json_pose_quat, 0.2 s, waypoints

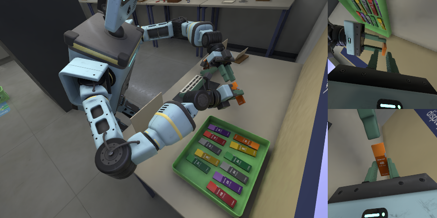R 645 -211 151, 80 50 -34, 51 -26 82, 28. L 623 -146 186, 31 -83 -46, 80 49 -34, 23. Base. Camera 459 -692 582, -18 67 -72, 98 11 -13
{"right": {"position": [0.645, -0.211, 0.151], "rotation": [0.141, 0.566, 0.591, 0.557], "gripper": 0.028}, "left": {"position": [0.623, -0.146, 0.186], "rotation": [0.360, 0.341, 0.783, -0.375], "gripper": 0.023}, "base": [0.000, 0.000, 0.000]}

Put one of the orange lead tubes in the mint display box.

{"right": {"rotation": [0.141, 0.567, 0.593, 0.553], "gripper": 0.021}, "left": {"position": [0.630, -0.153, 0.180], "rotation": [0.360, 0.345, 0.782, -0.375], "gripper": 0.020}, "base": [0.000, 0.000, -0.001]}
